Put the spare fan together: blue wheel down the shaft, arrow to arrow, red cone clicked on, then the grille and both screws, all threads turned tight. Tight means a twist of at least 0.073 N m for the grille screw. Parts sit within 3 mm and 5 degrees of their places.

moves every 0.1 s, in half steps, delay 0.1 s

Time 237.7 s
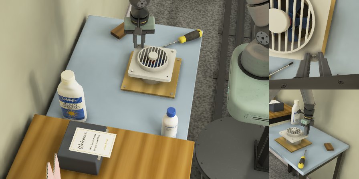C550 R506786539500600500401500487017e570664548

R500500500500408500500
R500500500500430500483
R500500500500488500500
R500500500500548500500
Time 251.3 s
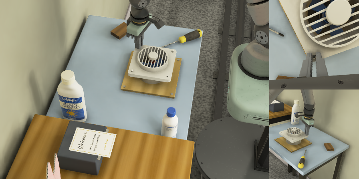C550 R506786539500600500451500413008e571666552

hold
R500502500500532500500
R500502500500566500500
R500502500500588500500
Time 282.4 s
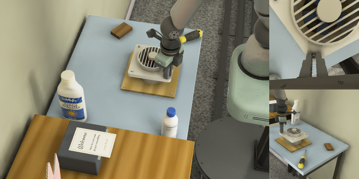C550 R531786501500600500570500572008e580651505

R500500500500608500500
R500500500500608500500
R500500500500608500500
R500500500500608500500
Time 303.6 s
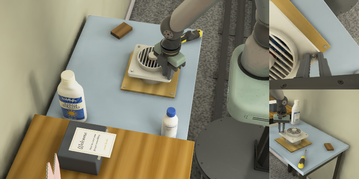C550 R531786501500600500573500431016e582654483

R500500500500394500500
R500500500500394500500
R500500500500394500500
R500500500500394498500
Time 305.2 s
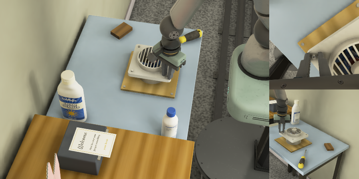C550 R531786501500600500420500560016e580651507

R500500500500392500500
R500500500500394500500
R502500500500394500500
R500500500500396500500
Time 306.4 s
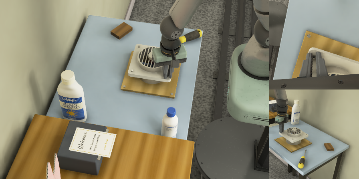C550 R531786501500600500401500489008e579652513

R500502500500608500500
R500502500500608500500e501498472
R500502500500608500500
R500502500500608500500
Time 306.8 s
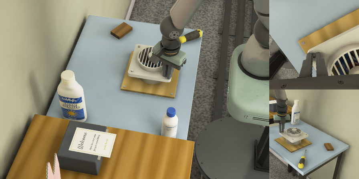C550 R531786501500600500424500565008e579651508

R500502500500608500500
R500502500500608500500
R500502500500608500500
R500502500500608500500
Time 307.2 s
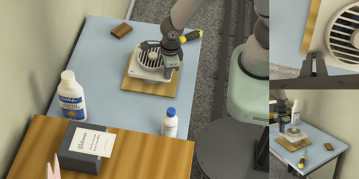C550 R531786501500600500497500600008e580651503

R500502500500608500500
R500502500500606500500
R500502500500606500500
R500502500500608500500
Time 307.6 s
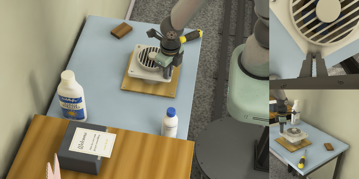C550 R531786501500600500571500571008e580652498

R500502500500608500500
R500502500500608500500
R500502500500608500500e501506464
R500502500500608500500
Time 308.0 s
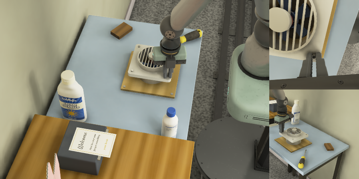C550 R531786501500600500600500496008e581652493

R500502500500608500500
R500502500500608500500
R500502500500606500500
R500502500500606500500
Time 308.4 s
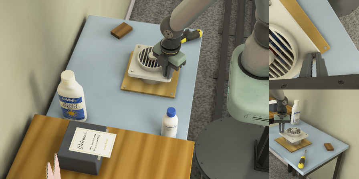C550 R531786501500600500565500424008e582654485

R500502500502608500500
R500502500502606500500
R500502500500594500500
R500502500500576500500e501526444
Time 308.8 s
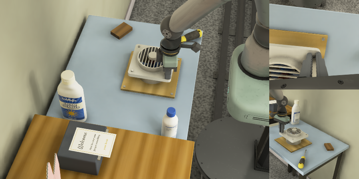C550 R531786501500600500490500400008e582657477

R500502500500544500500
hold
hold
R500500500500468500510
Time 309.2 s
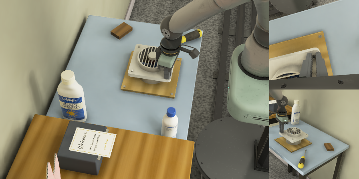C550 R531786501500600500463500407008e583660469

R500500500500436500509
R500500500500416500500
R500500500500402500500
R500500500500398500500
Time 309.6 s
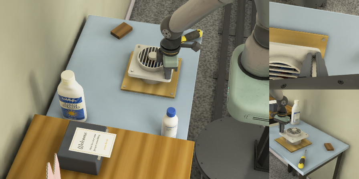C550 R531786501500600500513500401008e582658475

R500500500500398500500
R500500500500396500500
R500500500500398500500
R500500500500398500500
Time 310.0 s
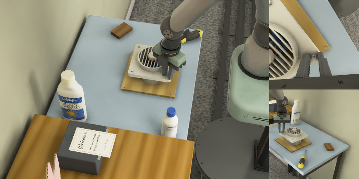C550 R531786501500600500579500439017e582654484

R500500500500398500500
R500500500500398500500
R500500500500398498500
R500500500500398498500
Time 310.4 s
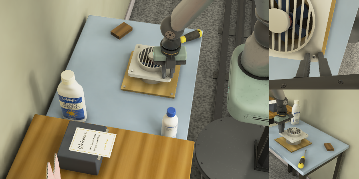C550 R531786501500600500599500513017e581653491

R500500500500398500500
R500500500500398500500
R500500500500398500500
R498500500498398500500
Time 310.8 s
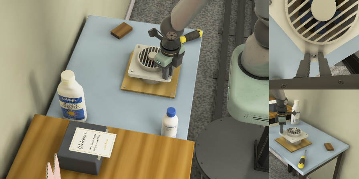C550 R531786501500600500561500579017e581652496

R500500500500400500500e496498516
R500500500500410500500
R500500498500426500483
R500500500500458500500
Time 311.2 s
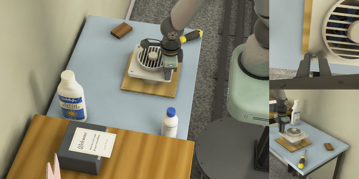C550 R531786501500600500494500600014e580651501

R500500500
hold
hold
hold
R500500500500528500500
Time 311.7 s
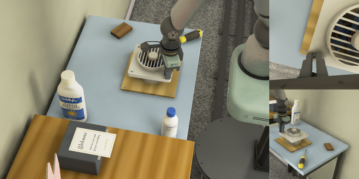C550 R531786501500600500483500598008e580651502

R500500500500560500500
R500500500500582500500
R500500500500592500500
R500500500500596500500
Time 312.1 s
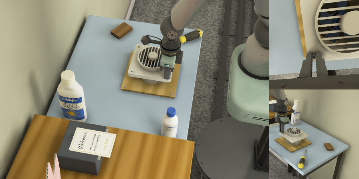C550 R531786501500600500530500595008e580651500

R500500500500598500500
R500500500500600500500
R500500500500598500500
R500500500500598500500e503506470
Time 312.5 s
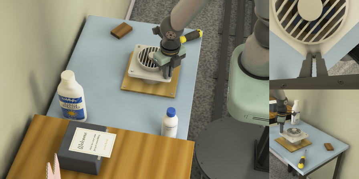C550 R531786501500600500587500549008e581652495

R500500500500598500500
R500500500500598500500
R500500500500598500500
R500500500500598500500
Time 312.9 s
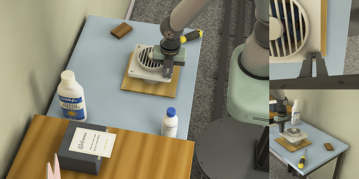C550 R531786501500600500597500476008e581653489

R500500500500596500500
R500500500500584500500
R500500500500570500500
R500500500502540500500
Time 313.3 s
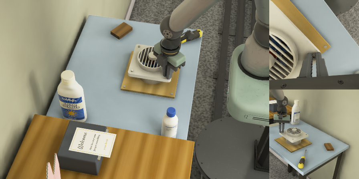C550 R531786501500600500561500421008e582655483

R500500500502514500500
R500500500500502500500
hold
R500500500500504500500
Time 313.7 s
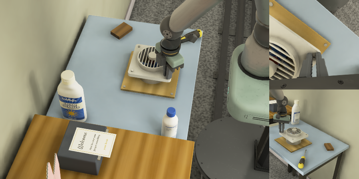C550 R531786501500600500551500414008e582655480

R500500500500532500500
R500500500500564500500
R500502500500588500500e503516458
R500502500500598500500
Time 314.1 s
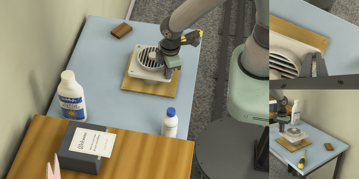C550 R531786501500600500520500402008e582656478

R500502500500592500500
R500502500502578500500e501530438
R500502500502546500500
R500502500500516500500e500512476
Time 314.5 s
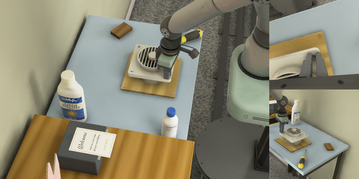C550 R531786501500600500458500409008e583661467

hold
hold
R500502500500498500511
hold
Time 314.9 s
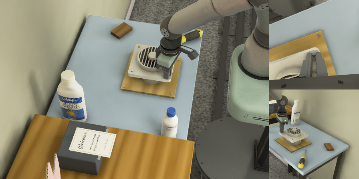C550 R531786501500600500455500411008e583663464

hold
hold
R500498500
R500488500e512502490
R500472500500500500509e524506476
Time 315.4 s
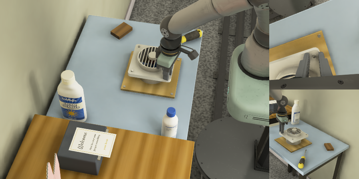C550 R531786501500600500455500410018e583663464

R502448500e539506465
R500426500500500500528e551506461
R500418500e551512457
R500420500500500500508e541522453
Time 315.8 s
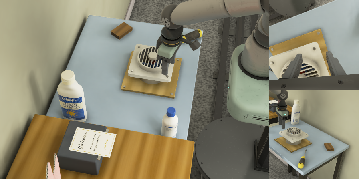C550 R531771501500600500455499411052e594665455

R500440498e525526458
R500464498e509526466
R500484500e502518480
Re498506494
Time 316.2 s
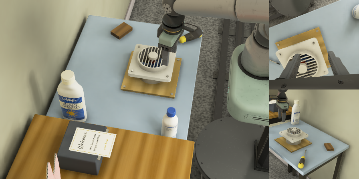C550 R531762500499600500455499410060e597669449

hold
hold
hold
hold
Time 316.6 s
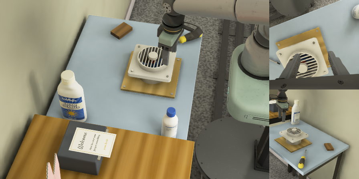C550 R531762500500600500455499410060e597670448

hold
hold
hold
hold
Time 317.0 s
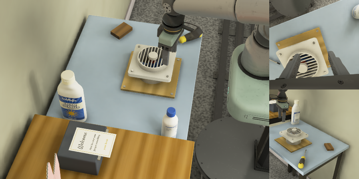C550 R531762501500600500455500410060e597670448

hold
hold
hold
hold
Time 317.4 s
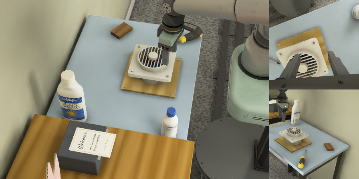C550 R531762501500600500455500410060e597670448

done
